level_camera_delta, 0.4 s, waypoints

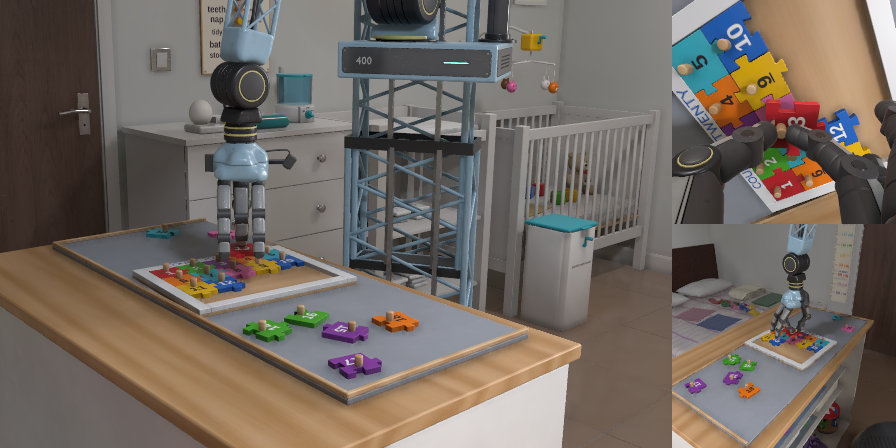R -171 387 1502, 0 100 0, 11 0 -99, 6, tips 0 -19 175, 30 94 177, 0 11 178, -30 95 176. Base. Camera 480, 0 24 97, 100 -1 0

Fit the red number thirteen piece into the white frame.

R516519466500442499494t500507498i500500500m500490496r500500500 B500500500
